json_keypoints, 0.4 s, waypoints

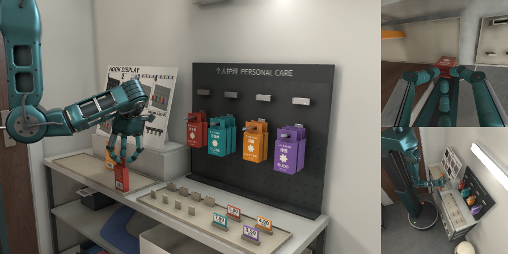R 277 151 122, -13 22 -97, 1 -98 -22, 24, tips 0 -20 153, 18 10 152, -18 10 152. Base. Camera 265 -838 427, 22 95 -21, 97 -23 0
{"arm": {"points": [292.8, 125.2, 237.7, 276.5, 172.7, 126.5, 277.1, 129.5, 116.7], "thumb": [0.0, -20.3, 152.7], "index": [17.7, 10.2, 152.4], "middle": [-17.7, 10.2, 152.2]}, "base": [0.0, 0.0, 0.000]}

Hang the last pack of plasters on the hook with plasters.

{"arm": {"points": [292.3, 126.5, 234.6, 276.4, 171.4, 122.7, 276.9, 133.7, 114.2], "thumb": [0.0, -15.8, 152.7], "index": [14.7, 8.7, 152.4], "middle": [-14.8, 8.8, 152.2]}}
